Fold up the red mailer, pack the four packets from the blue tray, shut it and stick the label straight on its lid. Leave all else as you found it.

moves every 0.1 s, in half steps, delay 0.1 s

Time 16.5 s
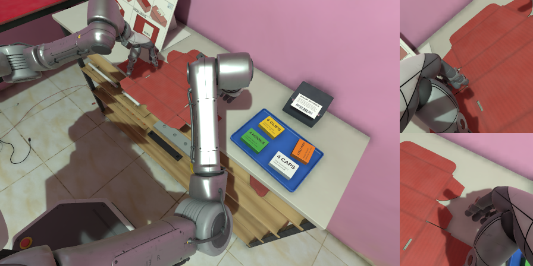C558 R523635370462593502562524575098t509494634i525609635m506609635r489609631e510623272 L460640407493599492433489427097t509506634i524394637m506391635r489391631e366627387

R555478527531516563500 L584502385509500491500e577514461
R549484526528514557500 L569502403509500491500e564512463
R539488522525514548500 L554502425509500491500
R524492514517510533500 L534508451507500491500
R511496506509506518500 L516518472507500491500
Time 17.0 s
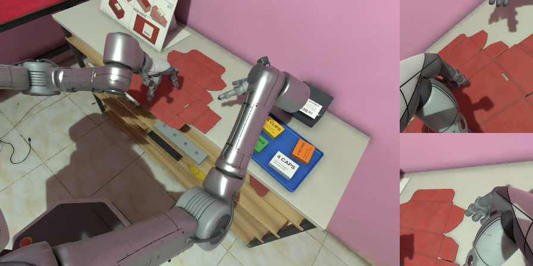C558 R534629378423558528555537575098t509494634i525609635m506609635r489609631e509621276 L480641382500600501433501426097t509506634i524394637m506391635r489391631e384631377

R502502502 L506528485507502491500
R495510503 L503534490509502491500
R493518503500500500500 L501530494511500492500
R493522503 L499518496512500490500
R491524503 L497510495517500484500
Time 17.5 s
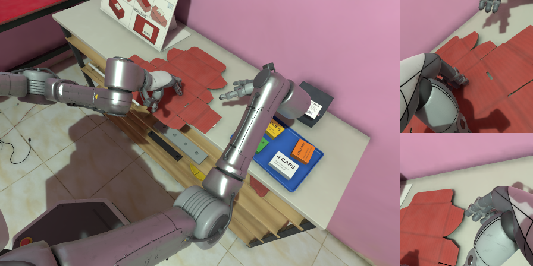C558 R534632380421553531554537575098t509494634i525609635m506609635r489609631e508622277 L482648379508599510433513427098t509507634i524394637m506391635r489391631e382636373

R491524505 L495506493521500481500t500498501m500501501
R489522506 L493504493523500479500t500493502i500497500m500502501e466514497
R489520508 L493506495526500478500t500489502i501500500m500504501e466514497
R486514510 L495506495521500481500t500487502i500502500e471514493
R484506514 L496506497516500486500t500484502i500505501m500505500
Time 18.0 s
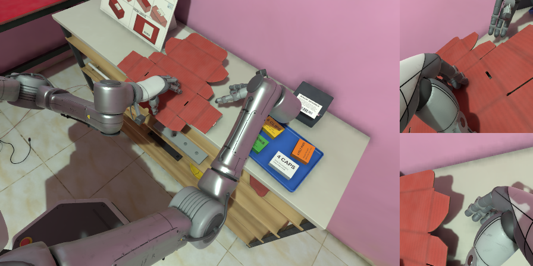C558 R532638381421553531554538575098t509494634i525609635m506609635r489609631e506624277 L481649378525592530437539433097t509505634i525393636m506392636r489391631e374640372

R468502523 L500504500509500491500t500488502i500503501m500504500
R450498537 L500506502t499493500i500500501m500502500
R438496549 Lt499498500i500498500
R431496554 Lt499499499i500497499m501500500
R443498544 L499504504498498502500t499501500m500499500
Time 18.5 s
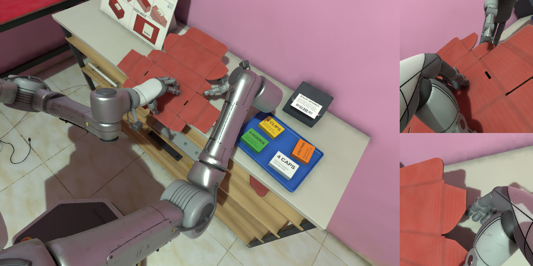C558 R520639391421553531554537575098t509494634i525609635m506609635r489609631e501625282 L481649377530589535439546435089t510500635i524395637m506394635r489391631e371641371

R461498528 L501504504493500505500t499502499i500497499
R480498513 L505506507479500517500
L506508511465500529500t499503499e543478513
L506508511460500534500m501498501e550472516
R500498500 L507510509460500534500t499503500e551472512
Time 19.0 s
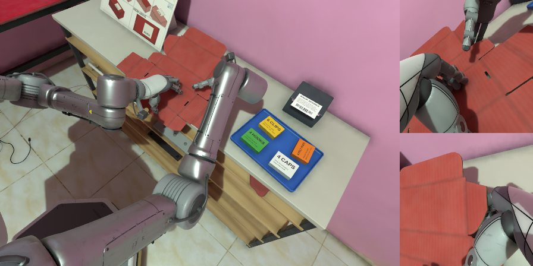C558 R513639396421553531554538575098t509494634i525609635m506609635r489609631e497626286 L482649378517597519435525429092t510501634i524392636m506394635r489391631e376639372

R500496498 L503510505470500526500
R499494496 L500510502484502514500t499503500
R497490491i502499501 L496510499493502507500
R496488485
R487484480i502497501
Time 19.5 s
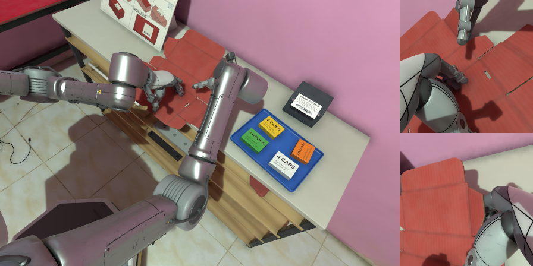C558 R513638395421553531554538575099t509494634i525611635m506609635r489609631e497627286 L482649379503600504432505426096t510504635i524392636m506393635r489391631e384634374

R474482474503500496500 Lt500501499
R460486468507500493500
R451492462511498492500i500496501
R451500460516498490500i500495501
R455508463518498489500i500494501
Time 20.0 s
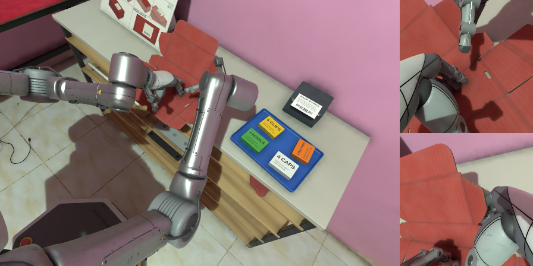C558 R506634387424555535557530577100t509494634i526611635m506609635r489609631e494635278 L482649379503600504432505426096t510505634i524392636m506393635r489391631e384634374

R461512466520498487500 L498514498496500501500
R466514469520498487500 L496516497498500500500
R470514471518498487500i499496501e482530449 L496516497500500498500i500499500
R474516474518498489500e497522443 L496518499502500498500t500501500
R479514479514498490500e497518453 L498518500505502497500
